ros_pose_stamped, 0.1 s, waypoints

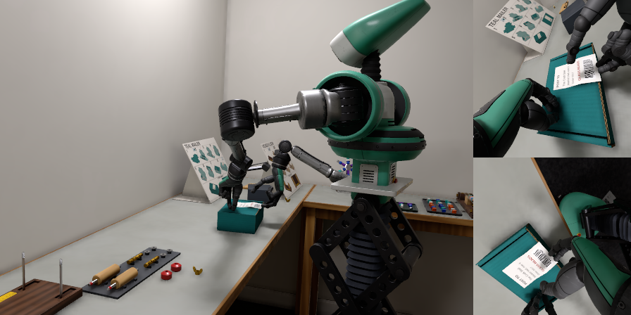R 416 -90 909, 62 49 -61, -53 -31 -79, 52, tips 15 14 124, 24 83 126, 6 79 125, -10 40 66, -21 39 60. L 468 18 885, 3 -2 -100, -74 67 -3, 6, tips 13 -37 124, 24 -58 125, 6 -59 125, -10 -40 66, -21 -39 60. Base. Camera -357 1412 1292, 50 -85 -14, -86 -51 5
right_pose: {position: {x: 0.4164, y: -0.0896, z: 0.9090}, orientation: {x: -0.790, y: 0.427, z: -0.177, w: 0.403}}
right_gripper: {position: 0.0516}
right_thumb: {thumb_x: 0.0151, thumb_y: 0.0145, thumb_z: 0.1243}
right_index: {index_x: 0.0238, index_y: 0.0828, index_z: 0.1256}
right_middle: {middle_x: 0.0061, middle_y: 0.0794, middle_z: 0.1253}
right_ring: {ring_x: -0.0096, ring_y: 0.0400, ring_z: 0.0657}
right_little: {little_x: -0.0210, little_y: 0.0390, little_z: 0.0596}
left_pose: {position: {x: 0.4676, y: 0.0176, z: 0.8852}, orientation: {x: -0.404, y: 0.915, z: -0.013, w: 0.009}}
left_gripper: {position: 0.0060}
left_thumb: {thumb_x: 0.0132, thumb_y: -0.0375, thumb_z: 0.1243}
left_index: {index_x: 0.0240, index_y: -0.0583, index_z: 0.1254}
left_middle: {middle_x: 0.0062, middle_y: -0.0586, middle_z: 0.1249}
left_ring: {ring_x: -0.0099, ring_y: -0.0402, ring_z: 0.0661}
left_little: {little_x: -0.0213, little_y: -0.0390, little_z: 0.0600}
base: {forward: 0.0000, left: 0.0000, turn_left: 0.000}

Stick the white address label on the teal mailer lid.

right_pose: {position: {x: 0.4252, y: -0.0853, z: 0.9068}, orientation: {x: -0.792, y: 0.422, z: -0.180, w: 0.402}}
right_gripper: {position: 0.0497}
right_thumb: {thumb_x: 0.0153, thumb_y: 0.0155, thumb_z: 0.1240}
right_index: {index_x: 0.0236, index_y: 0.0781, index_z: 0.1256}
right_middle: {middle_x: 0.0061, middle_y: 0.0790, middle_z: 0.1249}
right_ring: {ring_x: -0.0097, ring_y: 0.0401, ring_z: 0.0654}
right_little: {little_x: -0.0207, little_y: 0.0390, little_z: 0.0596}
left_pose: {position: {x: 0.4682, y: 0.0181, z: 0.8727}, orientation: {x: -0.404, y: 0.915, z: -0.009, w: 0.010}}
left_gripper: {position: 0.0105}
left_thumb: {thumb_x: 0.0160, thumb_y: -0.0336, thumb_z: 0.1259}
left_index: {index_x: 0.0237, index_y: -0.0582, index_z: 0.1260}
left_middle: {middle_x: 0.0064, middle_y: -0.0588, middle_z: 0.1251}
left_ring: {ring_x: -0.0101, ring_y: -0.0402, ring_z: 0.0665}
left_little: {little_x: -0.0208, little_y: -0.0386, little_z: 0.0594}
base: {forward: 0.0001, left: 0.0002, turn_left: 0.001}
